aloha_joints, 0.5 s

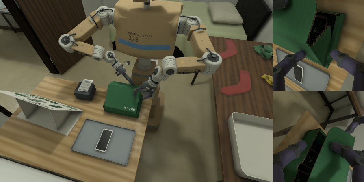R joints 71 42 -101 134 -24 -34 107, 294 -28 141, 26 72 -65, 64 38 67, 44, tips 0 -30 146, 0 30 146. L joints 83 25 -87 105 -64 -8 87, 391 50 143, 11 -45 -89, -17 87 -46, 44, tips 0 30 146, 0 -31 147. Torso joints 497. Base. Camera 914 158 895, -59 -15 -79, -24 97 0
[1.456, 0.439, -1.519, 1.825, -1.114, -0.133, 1.523, 0.35, 0.000, 0.030, 0.146, 0.000, -0.031, 0.147, 1.232, 0.727, -1.766, 2.338, -0.418, -0.590, 1.875, 0.35, 0.000, -0.030, 0.146, 0.000, 0.030, 0.146, 0.497, 0.000, 0.000, 0.000]

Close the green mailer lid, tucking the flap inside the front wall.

[1.446, 0.439, -1.525, 1.832, -1.105, -0.150, 1.505, 0.33, 0.000, 0.030, 0.146, 0.000, -0.029, 0.146, 1.005, 0.720, -1.762, 2.237, -0.136, -0.695, 1.527, 0.34, 0.000, -0.031, 0.146, 0.000, 0.029, 0.146, 0.497, 0.000, 0.000, 0.000]
